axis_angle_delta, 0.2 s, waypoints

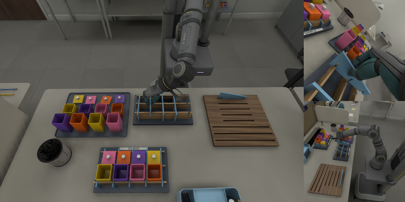R 486 -193 107, -1 -7 -100, 0 -100 7, 0, tips 13 35 104, 21 45 105, 5 45 105. Base. Camera 866 -182 694, -55 -1 -83, 0 100 -1

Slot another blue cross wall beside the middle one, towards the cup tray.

position: -0.1 0.0 -0.7; thumb: 0.7 4.0 -2.9; index: -0.6 -2.2 -1.3; middle: -0.2 -2.1 -1.4
base: 0.0 0.0 0.0
